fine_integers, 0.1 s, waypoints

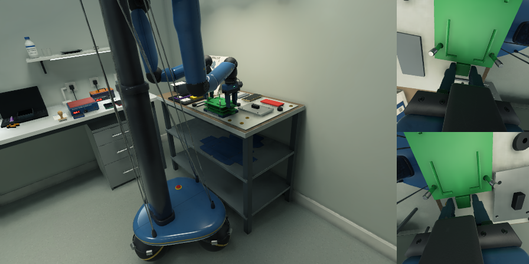R 393 -96 862, 0 0 -100, 100 0 0, 41. L 393 114 863, 0 0 -100, -100 0 0, 32. Base. Camera -430 -992 1296, 49 75 -44, 81 -58 -10
39254,-9556,86166,22157,22255,8,4060,39322,11358,86264,-22216,22194,-34,3190,0,0,0

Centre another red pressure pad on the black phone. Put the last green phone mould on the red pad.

39308,-9531,86038,22294,22096,-6,4223,39443,11297,86072,-22277,22171,35,4220,-51,45,1
